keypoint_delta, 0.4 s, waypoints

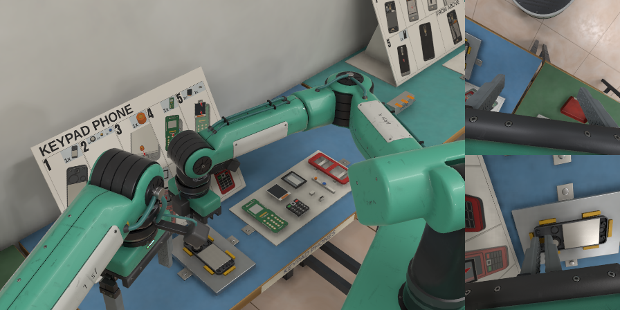R -75 942 877, 1 100 0, 68 0 -73, 8. L -130 720 558, 0 100 0, -46 0 -89, 110. Camera 987, 0 64 77, 100 0 0

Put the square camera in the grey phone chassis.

R494505497502500496496500503 L501500500499500500499499500
